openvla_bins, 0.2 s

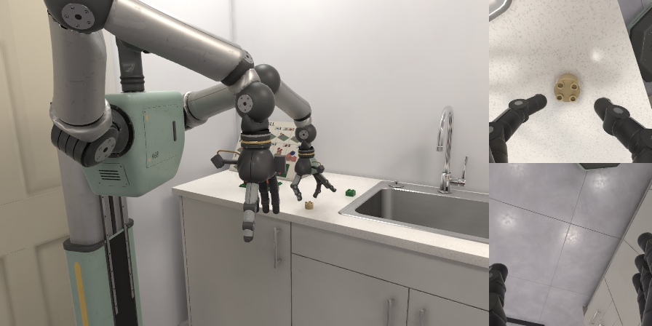R 28 113 734, 3 98 22, 27 -22 94, 126, tips 0 -75 145, 23 74 147, 0 74 147, -23 74 147. L 235 120 1345, 7 97 22, -93 14 -34, 48, tips 0 34 145, 23 -101 131, 0 -32 147, -23 -103 129. Base. Camera 468, -3 -98 -22

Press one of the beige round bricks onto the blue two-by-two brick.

128 128 128 128 128 128 255 128 128 128 128 128 128 128 128 128 128 128 128 132 137 129 128 128 128 76 128 126 128 128 128 128 128 130 128 128 128 128 128 128 128
